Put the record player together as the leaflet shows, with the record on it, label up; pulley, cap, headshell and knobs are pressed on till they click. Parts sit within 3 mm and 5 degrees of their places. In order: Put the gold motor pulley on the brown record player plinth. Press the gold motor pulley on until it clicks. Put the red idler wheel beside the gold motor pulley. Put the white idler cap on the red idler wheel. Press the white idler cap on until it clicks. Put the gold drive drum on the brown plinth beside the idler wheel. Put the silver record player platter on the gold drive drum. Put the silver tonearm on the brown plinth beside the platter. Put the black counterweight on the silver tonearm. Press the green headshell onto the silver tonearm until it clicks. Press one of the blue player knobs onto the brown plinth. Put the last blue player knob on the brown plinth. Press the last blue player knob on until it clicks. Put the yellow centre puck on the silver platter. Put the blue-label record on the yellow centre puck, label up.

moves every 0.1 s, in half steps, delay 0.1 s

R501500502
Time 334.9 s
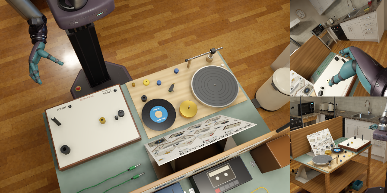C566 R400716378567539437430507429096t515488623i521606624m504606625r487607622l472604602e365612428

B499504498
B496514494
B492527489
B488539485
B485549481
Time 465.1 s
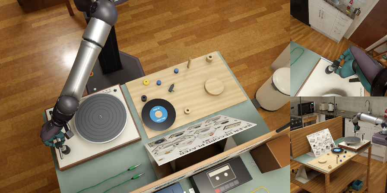C566 R408747309505598482407498463009t515530624i515563625m507545562r490543556l478542551e464662406

R499528503
R499528503
R501518502
hold
R499502503
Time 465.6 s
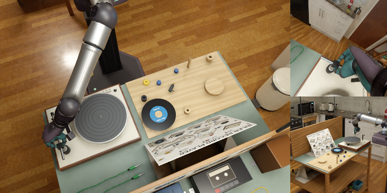C566 R408752309505598482407498463009t515530624i515563625m507545562r490543556l478542551e463666405

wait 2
Rt500510497i501490497
R499500503t499500500i500499500
Rt500498500i500502500
Rt500496500i500504500
Rt500489500i500510500m500500502r500499502l500499501
Ri500511500m500499507r500500504l500500503
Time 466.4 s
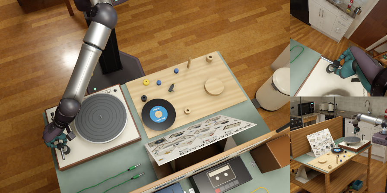C566 R408753309505598482407498463013t515528624i515566625m507545562r490543556l478542551e463666405

R499496503i500506500m500499508r500499504l500499503
Rm500499507l501498505
Rm500500505r500497504l501498504
Rr500498504l500500503
Rr500499505l500500502
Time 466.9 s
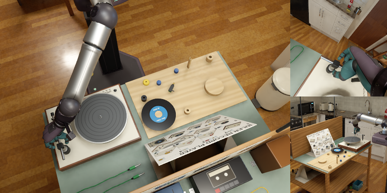C566 R408753309505598482407498463027t515518624i515576625m507543572r490541561l479539557e463666405

Rr500500502l500500502
R499496503r500500502
R499494503m500500501
R502482503
R507464507500498500500
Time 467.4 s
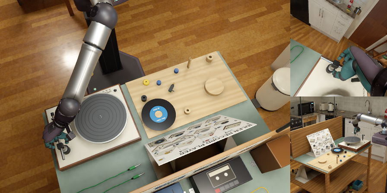C566 R408752309505598482407498463027t515518624i515576625m507544574r490540566l478539559e463666405

R525452525496496498500
R553452552492494495500
R581460579489492493500
R599468596488490491500
R608476603487488490500
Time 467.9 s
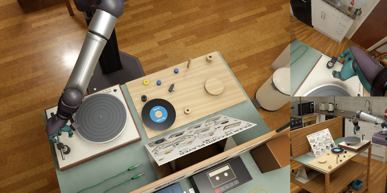C566 R416744316508597478408499460027t515518624i515576625m507544574r490540566l478539559e472653410

R609482604485488488500
R609488604484488489500
R608494607483488487500
R608498607483488487500
R608500607483488487500
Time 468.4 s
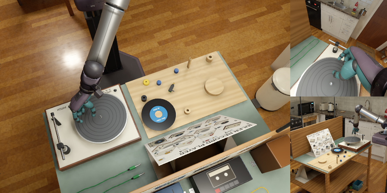C566 R440740337518593468412501452027t515518624i515576625m507544574r490540566l478539559e486634426

R609508604483486487500
R608520603483486487500
R602532597483486487500e537496545
R593544591485488488500e542516533
R583554581485488488500e543534520
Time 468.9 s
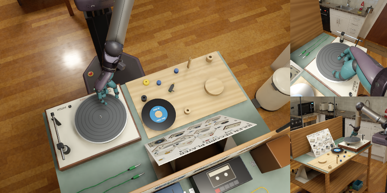C566 R464743359530586458417501444027t515518624i515576625m507544574r490540566l478539559e494626440

R573564573487490490500
R564574566487490490500
R558584560487490490500
R553590556487490490500
R551594553487490490500
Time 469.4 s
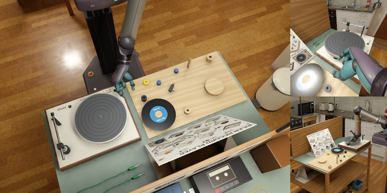C566 R481757374539579452422501437027t515518624i515576625m507544574r490540566l478539559e504637443

R547590549489490490500e544602510
R542582545490492492500e538596516
R531562535491494494500
R518536522
hold
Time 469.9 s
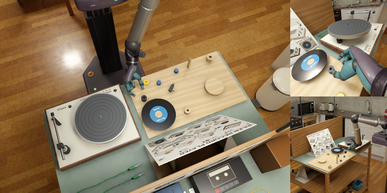C566 R491775383547572449427500432027t515518624i515576625m507544574r490540566l478539559e513658445

R499502503
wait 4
R497498499
hold
hold
R505510490
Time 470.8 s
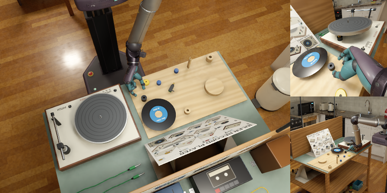C566 R492777384548571448427500432027t515518624i515576625m507544574r490540566l478539559e513660445

R515522479
R519530474500498500500
R520530476
R516530481
R514528484
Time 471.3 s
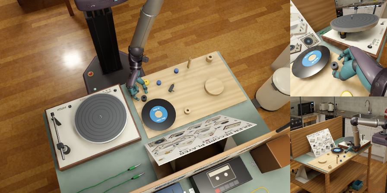C566 R496782380548571449427500431027t515518624i515576625m507544574r490540566l478539559e513664444

R508520490
hold
hold
hold
Rt500505500i500495500
hold
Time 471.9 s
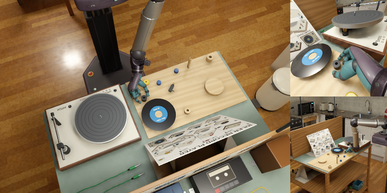C566 R497785378549571449427500431027t515518624i515575625m507544574r490540566l478539559e513668443

Ri500495500
Rt500504500i500495500
Ri500495500
Rt500504500i500495500
Rt500504500i500495500
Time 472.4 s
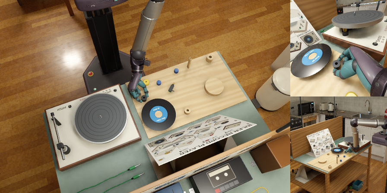C566 R497785378549571449427500431016t515524624i515567625m507544574r490540566l478539559e513668443

Rt500504500i500495500
Rt500504499i500495499m500500499r500500499
Rt501509498i502490497m500500497r500500497l501500498
Rt501514496i502486495
Rm500500497r500500497l501501497
Rt501516496i502486496m500500497r500500497
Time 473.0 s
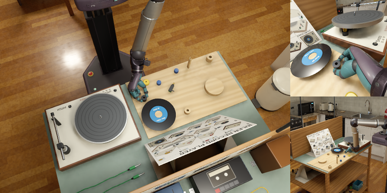C566 R497785378549571449427500431013t515526624i515564625m507544572r490540564l479539558e513668443

Rt501515496m500500497r500500497l500500498
Rm500500497r500500497l500500498
hold
Rm500500497r500501497l500501498
R496488500
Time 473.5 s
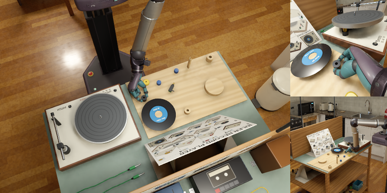C566 R497785378549571449427500431013t515527624i515564625m507544567r490540559l479540554e513668443

R496468500m500500497l500501498
R494448499498504497500m500500497r500501498l500501498
R494436494496508493500e499446510
R487434490493518488500
R479436480490528480500m499501499r499502499
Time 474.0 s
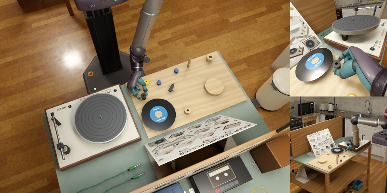C566 R497777377549569447425501433013t515527624i515564625m507544563r490541556l478542551e513662443

R469440472486538473500
R466444467484542470500
R467446466483542468500
R468446468483542468500
R468446468483544468500
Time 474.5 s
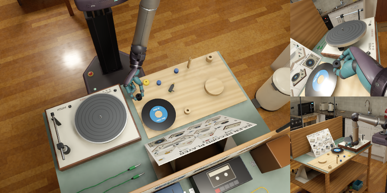C566 R491764370543553427411511456013t514527624i515564625m506545562r490543556l478542551e509653442

R467446466484544470500e481468488
R466448464484544470500e482472490
R465452463483544468500e476472484
R463456459483544468500e472474477
R461460456483544468500
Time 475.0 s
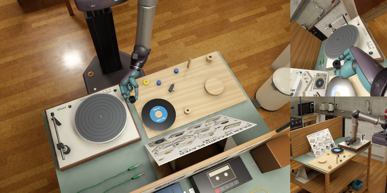C566 R483753362526535410406529484013t514527624i515564625m506545562r490543556l478542551e505646439

R462462453485542467500
R458468451485540467500
R454470448485536464500
R453474447485532460500
R452478445484528456500
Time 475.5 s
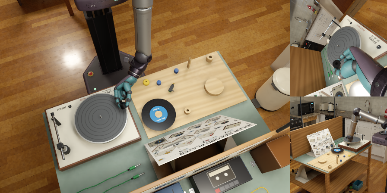C566 R474745351505520402414551506013t514527624i515564626m506545562r490543556l478542551e497641432

R451482443485526453500
R447486441484524451500
R446490439485522453500t503514497i502485495
R444492436485522453500e452496468
R443494434485524453500
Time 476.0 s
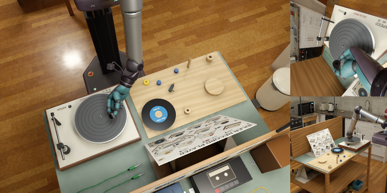C566 R463742338491509401439578513013t515527624i515564625m506545562r490543556l478542551e487638425

R442496432484524451500
R443498434484524451500
R444502436485524453500
R445502437485524453500
R447504441485522453500
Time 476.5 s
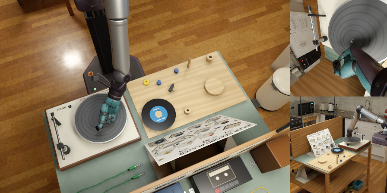C566 R451741323475504403473596511013t516527624i515564625m506545562r490543556l478542551e476639417

R450504442484522451500
R447506441490520452500
R442508432497518453500
R439510432503512456500
R444512436508504460500e384522468
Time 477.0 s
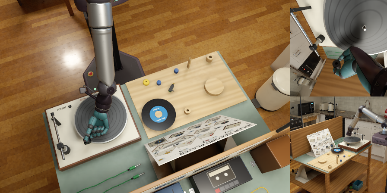C566 R439743310461508408509600505013t516527624i515564625m506545562r490543556l478542551e461642410

R448514443511500465500t500514496e339528472
R449512444512498467500e306548479
R447514444515498463500
R444514440515498460500
R443516441518498456500
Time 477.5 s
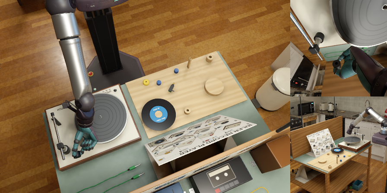C566 R429748297464526410535593513013t515527624i515564625m506545562r490543556l478542551e429650405

R441518442518498456500
R444524466515498460500
R450526498511498472500
R466520517505498485500
hold
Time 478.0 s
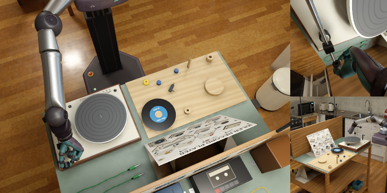C566 R417754289474545414559578523013t515527624i515564625m506545562r490543556l478542551e409676407

R496502509
hold
hold
hold
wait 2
R503496505
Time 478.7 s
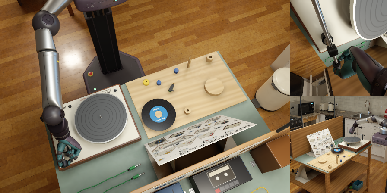C566 R416755290475545414560577523013t515527624i515564625m506545562r490543556l478542551e406677408

hold
hold
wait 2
R500496507
R499494510
R497494514
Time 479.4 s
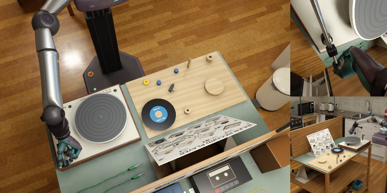C566 R416755290475545414559577524013t515527624i515564625m506545562r490543556l478542551e405676408

R497496514
R497496514
R498498513
R497498511
R500498507
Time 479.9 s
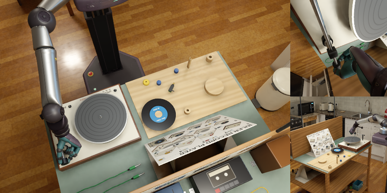C566 R415754292475545414559577523013t515527624i515565625m506545562r490543556l478542551e403674409

hold
hold
R496496517
R491498531
R484496543
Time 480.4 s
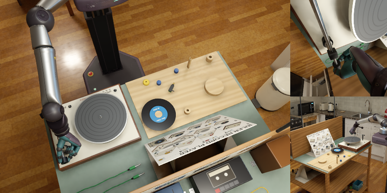C566 R415754294475545414560577524013t515527624i515564625m506545562r490543556l478542551e402673410

R483496545
R483498545
R486498542
R489498532
hold
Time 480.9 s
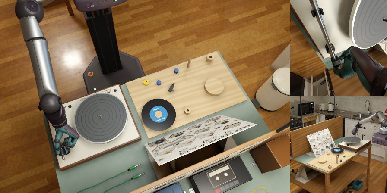C566 R411754303475545414560577523013t515527624i515565625m506545562r490543556l478542551e394666414

hold
hold
hold
R501498502t501507499i501492498
Rt501500500i500499500
R503498501t500498500i500502500
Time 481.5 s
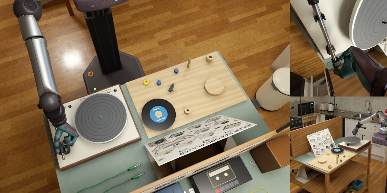C566 R411754304475545414560577523014t514526624i515565625m506545562r490543556l478542551e392665415

R503496501t500496500i500504500
R504496502t500492500i500509500m500500502r500499502l500499501
R508492505t500494500m500497504r501497503l501498505
R523480511i500504500m500498507r500498506l500499503
R544466522502502499500m500499507r500499504l501498503
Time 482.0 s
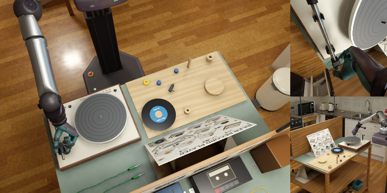C566 R412754304475545414560577523025t514519624i515575626m506543565r490541558l478540554e393665415

R572458540512510493500t501500500m500500506l501498503
R595458559525520487500m500501505r500500502
R614462575533528482500m500500502r500500502l500500502e561418488
R624466583538532481500m500501502r500500502
R629472587536530482500r500500502l500500501
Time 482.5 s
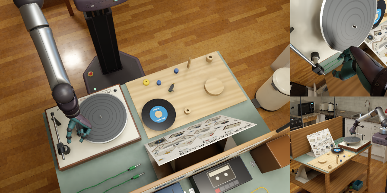C566 R429746314470559425568568526025t515519624i515575626m506543573r490540563l479539558e399651414

R627478588534530483500r500500502l500500502
R621482585538532481500r500500502
R615486580541536479500
R615488577545538477500
R618490578546540476500e532518483
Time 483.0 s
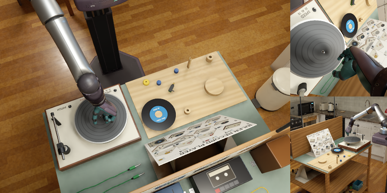C566 R455743333465581453583550524025t515519624i515575626m506544574r490540566l478539560e412640412

R624492583547540473500e522530482
R626496587545538474500e515540482
R624500588546538476500e511554479
R623504586546538476500e510562478
R618512580548540475500e505576478
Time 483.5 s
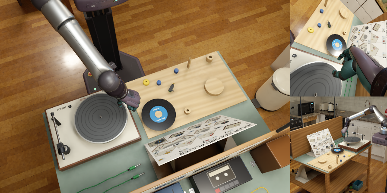C566 R483743352473596493595528512025t515519624i515575626m506544574r490540566l478539560e417646409

R610518576546540476500e504584479
R603526573544538476500e503588482
R599532569539534479500e512574485
R593542567535530481500e519566488
R589552565532528483500e526566489
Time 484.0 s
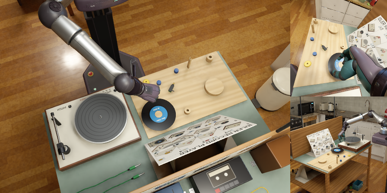C566 R507748369493595529599511490025t515519624i515575626m506544574r490540566l478539560e418662405

R582566560532526483500
R575576557532528483500e513610499
R570584553532528483500
R566588551533530482500
R561584545529528482500
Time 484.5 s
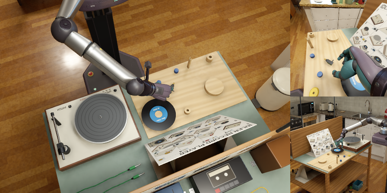C566 R525763382512585551596503472025t515519624i515575626m506544574r490540566l478539560e423681403

R551574541526524484500e517604520
R534548528517516490500e510572517
Re506540510
R503506505
hold
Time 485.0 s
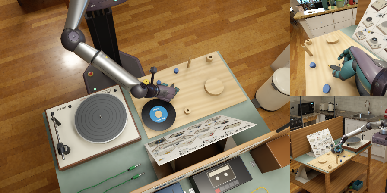C566 R534775389526575561592500460025t515519624i515575626m506544574r490540566l478539560e425699407

hold
hold
hold
hold
R497498499
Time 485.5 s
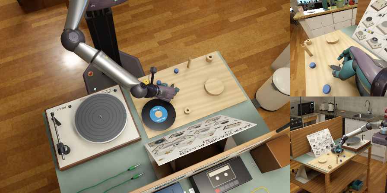C566 R534775389526575560591500460025t515519624i515575626m506544574r490540566l478539560e425699407

hold
R497498499
hold
hold
R503518512500510500500t500503500i500496499
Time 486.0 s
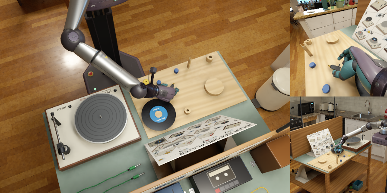C566 R534775389526575560591500460025t515519624i515575626m506544574r490540566l478539560e425699407

R505536520500516500500t500510499i501488498m500500498r500500498l501501498
R505550523500516500500t500503500i500496500m500500499r499500500l501500500
R501548513t501511498i501490498m500500498r500500498l501500498
R500534507t500498501i500504501m500500501r500500501l500500501
hold
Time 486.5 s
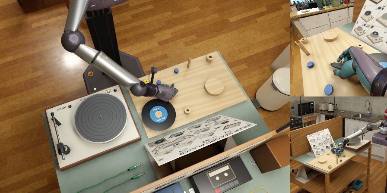C566 R535783391531575558588500452011t516528623i516564624m506544572r490540565l479539559e424703408

Ri499506501
Rm500500501
hold
hold
hold
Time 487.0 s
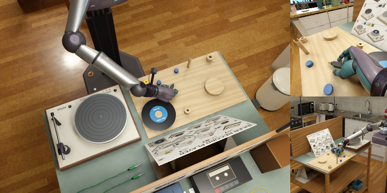C566 R535784391531575558588500452019t515523625i515571625m506544574r490540566l479539560e425705409

hold
hold
Rt500507500i500495500
hold
Rt500507500i500495500
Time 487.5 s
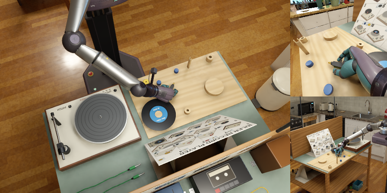C566 R535784391531575558588500452014t515527625i515568625m506543574r490540566l479539560e425705409

Rt500506500i500495500
Rt500506500i500495500
Rt500506499i500495500
Rt500502499
Rt500507498i501493498m500500499l500500499
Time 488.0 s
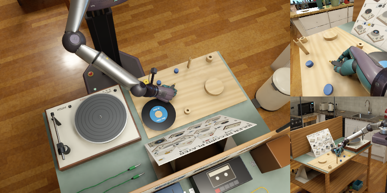C566 R535784391531575558588500452004t515534625i515563626m506544574r490540566l479539560e425705409

Rt501513496i502487496m500500497r500500497l501500497
Rt502518494i503483494
Rm500500497r500500497l501501497
Rt502518494i503483494m500500497r500500497l501500497
Rm500500497l500500498
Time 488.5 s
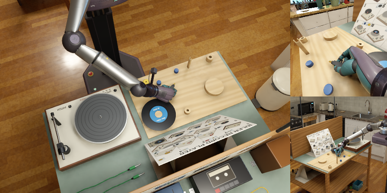C566 R535784391531575558588500452002t515536624i516561625m506544571r490540562l479540556e425705409

Rm500500497r500500497l500500498
hold
Rm500500497r500501497l500501498
hold
R497482502498498501500m500500497r500501498l500501498
